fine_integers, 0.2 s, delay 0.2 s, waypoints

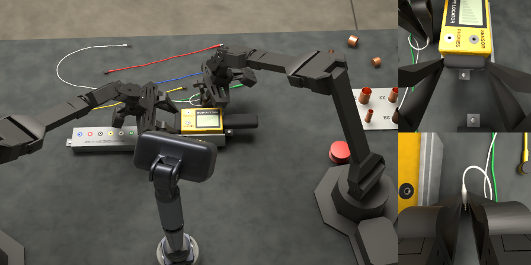R 424 -146 833, -6 33 -94, 100 5 -4, 7. L 356 -53 877, -13 -67 -73, -98 19 0, 60. Camera -508 1 2167, 53 -7 -84, -19 -98 -3
42445,-14640,83255,-19787,-20583,-2905,665,35592,-5250,87727,15793,-19213,6302,5963

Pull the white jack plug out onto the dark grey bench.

42288,-14557,83282,-19937,-20443,-2896,1815,35476,-5290,87225,15878,-19343,6262,6596
